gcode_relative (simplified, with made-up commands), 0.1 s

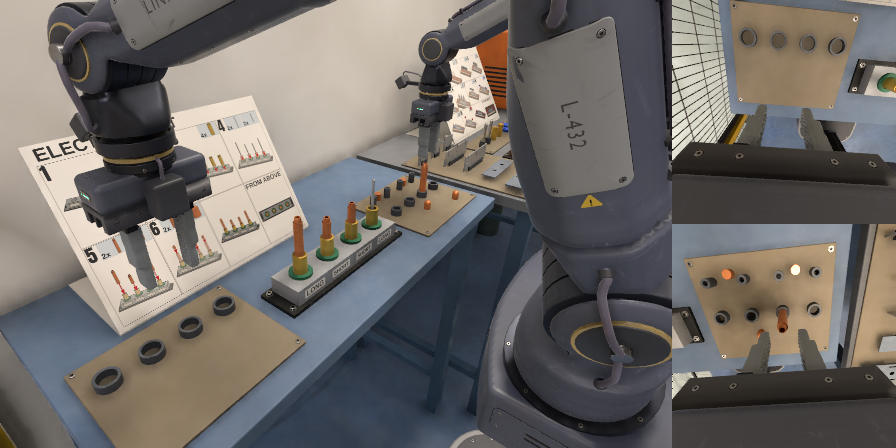R 485 -268 122, 0 0 -100, 0 -100 0, 34. L 448 411 184, 0 0 -100, 0 -100 0, 42. Base. Camera 73 574 448, 55 -67 -50, -77 -64 0

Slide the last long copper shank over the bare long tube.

T1 G91 G1 X0.0 Y0.6 Z-3.6
